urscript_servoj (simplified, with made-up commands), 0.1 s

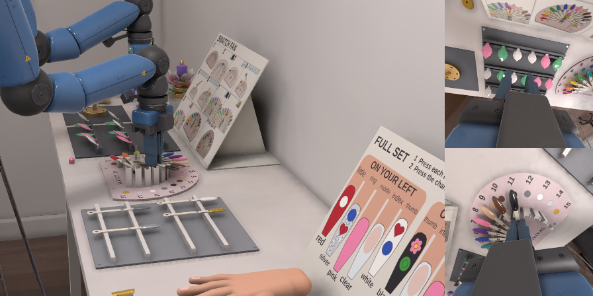R joints -32 10 88 0 -98 80, 436 7 51, 0 0 -100, -74 -67 0, 7. L joints 22 13 100 0 -112 -22, 472 375 134, 1 0 -100, 0 -100 0, 31. Torso joints 758. Base. Camera 148 -1572 594, 26 92 -31, 96 -27 1
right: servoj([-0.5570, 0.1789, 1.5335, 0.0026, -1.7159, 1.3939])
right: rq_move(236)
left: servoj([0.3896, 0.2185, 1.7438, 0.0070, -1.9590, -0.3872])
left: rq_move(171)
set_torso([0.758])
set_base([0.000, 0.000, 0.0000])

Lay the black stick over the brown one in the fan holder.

right: servoj([-0.5630, 0.1757, 1.5353, -0.0077, -1.7085, 1.3981])
right: rq_move(201)
set_base([0.000, 0.000, 0.0001])
